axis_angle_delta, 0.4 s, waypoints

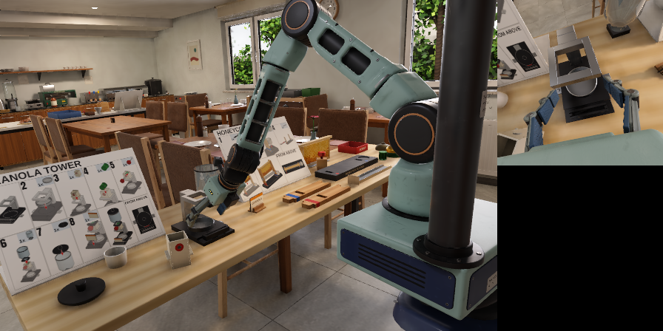R 613 167 64, 66 10 -74, 14 -99 0, 103. Base. Camera -300 616 490, 80 -54 -26, -57 -82 -6

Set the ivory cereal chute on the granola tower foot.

position: -8.2 7.6 6.1; rotation: -0.04 -0.15 -0.99 13.7; gripper: 7.6
